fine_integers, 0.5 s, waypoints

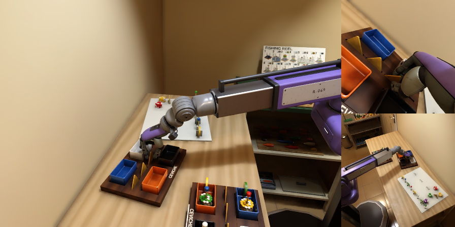R 755 261 48, 1 -3 -100, 100 1 1, 12, tips 15 34 122, 24 61 122, 6 61 123, -9 31 78, -18 32 70. Base. Camera 522 957 599, 20 -87 -46, -97 -23 1
75512,26069,4774,21930,22061,-274,1174,1491,3423,12181,2402,6129,12243,590,6065,12297,-882,3118,7848,-1823,3239,7001,0,0,0

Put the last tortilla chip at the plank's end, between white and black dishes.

75812,23367,8223,21930,22061,-273,1260,1503,3399,12186,2404,6122,12242,587,5984,12299,-911,3080,7729,-1796,3266,7026,-30,-17,1
